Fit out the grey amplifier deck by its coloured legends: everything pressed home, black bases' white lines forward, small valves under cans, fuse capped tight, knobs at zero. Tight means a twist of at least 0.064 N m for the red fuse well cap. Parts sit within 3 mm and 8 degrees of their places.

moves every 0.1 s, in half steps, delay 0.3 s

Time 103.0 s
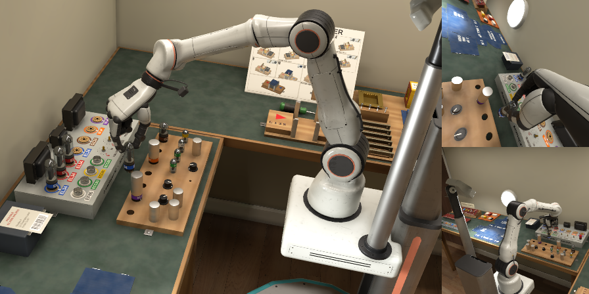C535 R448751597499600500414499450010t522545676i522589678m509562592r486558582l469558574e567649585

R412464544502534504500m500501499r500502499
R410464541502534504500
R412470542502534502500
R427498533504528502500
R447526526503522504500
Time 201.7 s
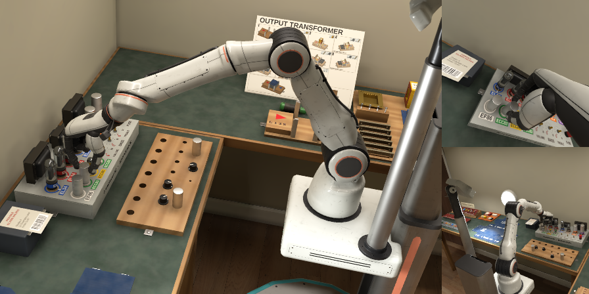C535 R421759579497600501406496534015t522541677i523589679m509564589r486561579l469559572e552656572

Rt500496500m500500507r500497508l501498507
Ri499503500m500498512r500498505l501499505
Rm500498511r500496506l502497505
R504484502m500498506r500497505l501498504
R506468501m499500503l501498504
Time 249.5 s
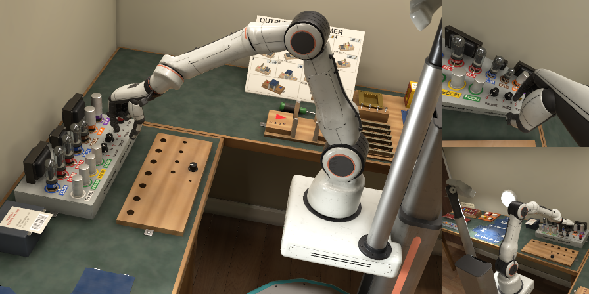C535 R444762629494600503414493551021t521537676i521596679m509562603r486558592l469555584e565650585

R575512481500546498500
R581512480502550496500
R583512478500552496500
R583514478500552498500
R585514478500552496500
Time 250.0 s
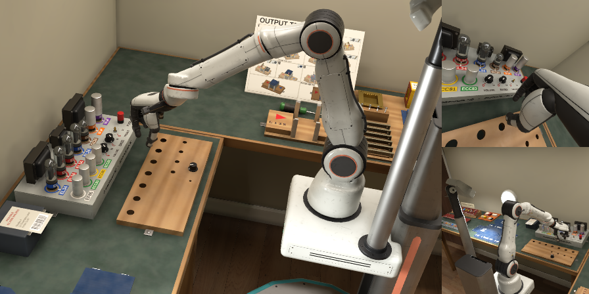C535 R461764625495600504438494578021t521537676i521596679m509562605r486557593l470555585e573646579

R585514478498552496500
R583514478498552496500
R579514479498548496500
R569512482498542496500
R552516486498532496500
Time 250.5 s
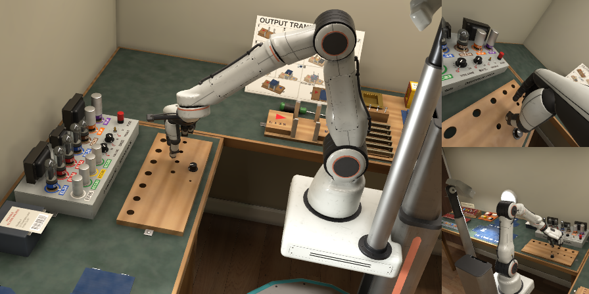C535 R483768619497600506482494598021t521537676i521596679m509562605r486557593l470555585e579644575

R531522492498520496500
R514518498
R506508499
hold
hold
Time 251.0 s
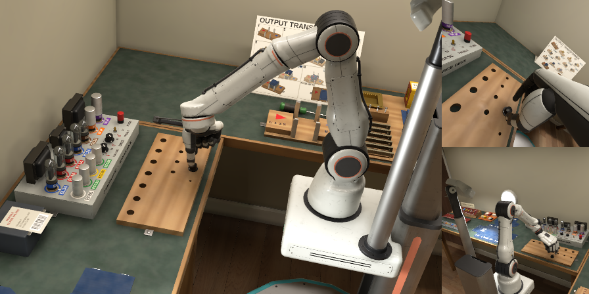C535 R499772615499600506516494599021t521537676i521596679m509562605r486557593l470555585e578644573

R502512500
R502526500
R502528500
R502522500
R502512500
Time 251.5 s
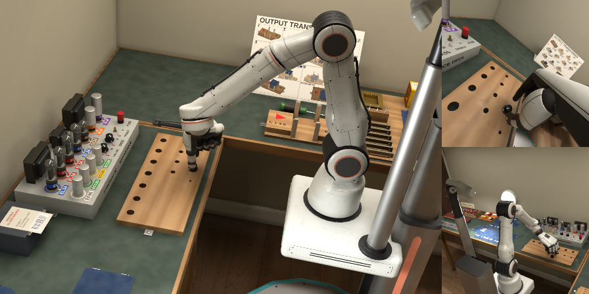C535 R499774615501600505517495598021t521537676i521596679m509562605r486557593l470555585e577644573

hold
hold
R500500500t501501501i500495500
R498500500t500504501i500493500
Rt501504500i500493499
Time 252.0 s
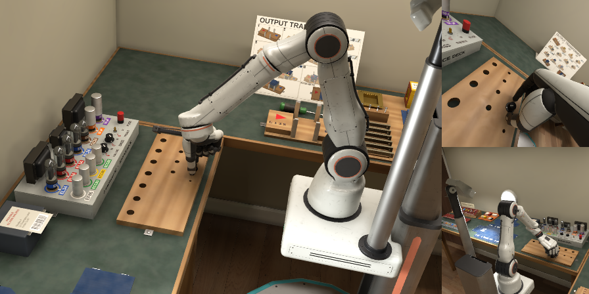C535 R499779615501600505517495598021t521537676i521596679m509562605r486557593l470555585e573645574

Rt501506500i500493500
R502502502t501506500i501494500
Ri501494500
Rt501506500i501493500
Rt500505499i500495499
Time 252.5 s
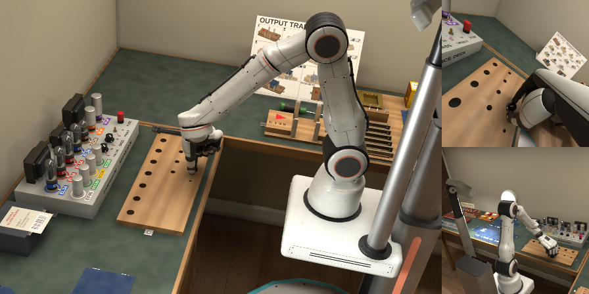C535 R499779615501600505516495598011t521542677i522587679m509562605r486557593l470555585e573646574

Rt501512496i501490496m500500496r500500497l500501497
Rt502519494i503484494m500499495r500500496l501500496
Rt502520494i503484494m500500495r500500496l501501496
R502498502i503483494m500500495r500500496l501501496
R496486503500496500500m500500496r500500496l501501496
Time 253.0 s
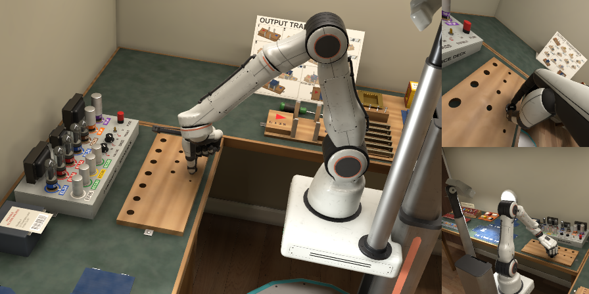C535 R499779615501600505517495598007t521544677i522583678m509562603r486557592l470556583e573646574

R487472508500490500500m500500496r500501496
R468472516500474500500m500500496r500501496l500501497
R447478526500458500500m500500496r500501496l500501497
R434482532500446500500m500500496r499501496l500501497
R429482536500442502500m500500496
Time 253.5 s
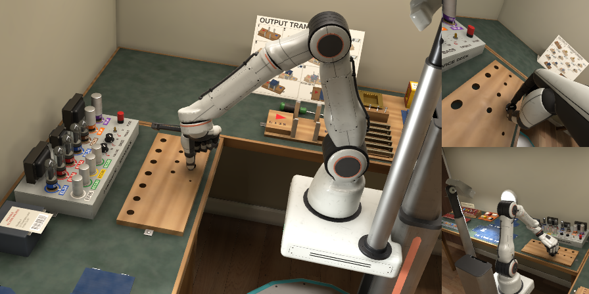C535 R497776616501600505511495599006t521545677i523582678m509562596r486558585l470557577e575645574

R429480538500440502500m500501497r499502498l500501498
R429480536502442502500
R427480537502440504500
R429482536500442504500t503519495m500501499r500502499l500501500
R446482528500454504500
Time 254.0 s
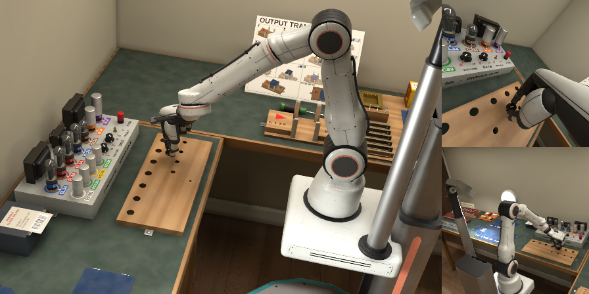C535 R478771625500600505459496591007t521545677i523582678m509563590r486559580l469559573e576645577

R461484521501468506500
R466486518501472506500
R468488516500472504500
R468490516500474502500
R474490515500478502500
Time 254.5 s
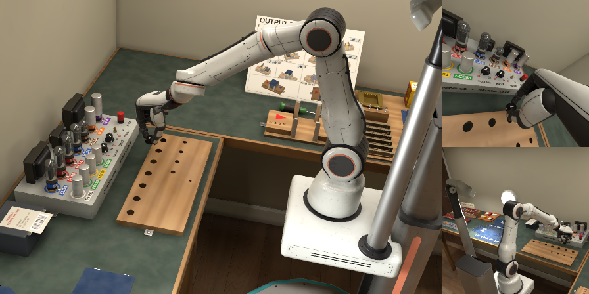C535 R462767633497600504424495565007t521545677i523583678m509564589r486561580l469560572e573646583

R476490513500480502500
R478492513500482502500
R476492513500480502500
R474492513500478502500
R472490515498476502500
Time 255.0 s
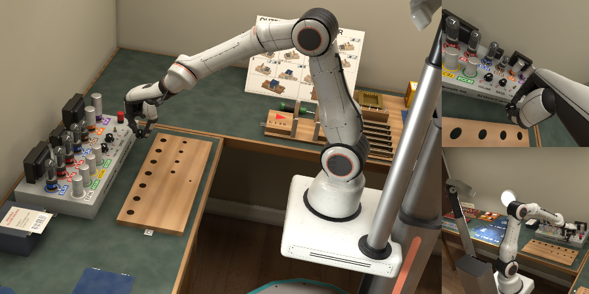C535 R454765637496600504412495546007t521545677i523583678m509564589r486561580l469560572e569648587

R470490514498474502500
R468488516500472502500
R466488516500472502500
R461488519500468502500
R453486524500460502500
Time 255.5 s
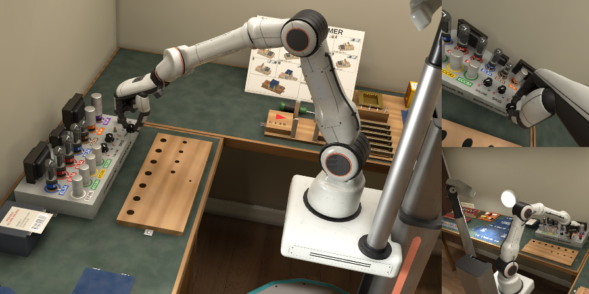C535 R446763641495600503403495525007t521545677i523583678m509564589r486561580l469560572e564652592

R459496521500466502500
R476512513498480502500
R492516503498492502500
hold
R502498498500500502500
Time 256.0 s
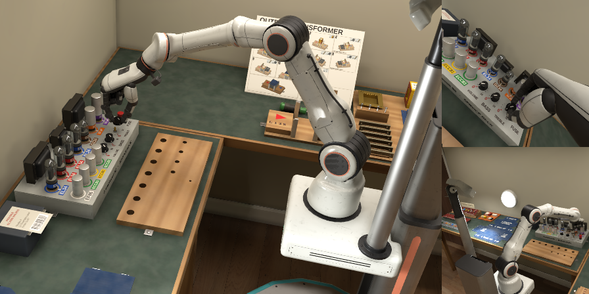C535 R434762647495600502400495496007t521545677i523583678m509564589r486561580l469560572e554661601

hold
R502500500
hold
hold
R500498500500502500500
